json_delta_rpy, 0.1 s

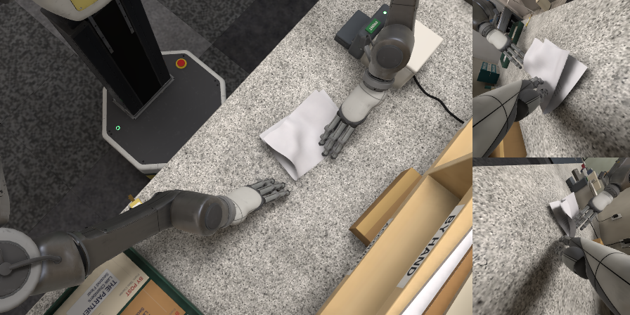R 588 -166 14, 33 -19 -93, 11 98 -17, 40, tips 30 105 101, 29 155 105, 5 166 110, -19 156 105. L 651 198 20, 41 14 -90, 17 96 23, 39, tips 30 -105 101, 29 -154 104, 4 -166 110, -19 -156 105. Camera 623 -233 953, -15 17 -97, 75 66 -1

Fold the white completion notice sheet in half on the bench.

{"left": {"position": {"x": 0.0, "y": 0.1, "z": 0.0}, "grip": 0.37}}
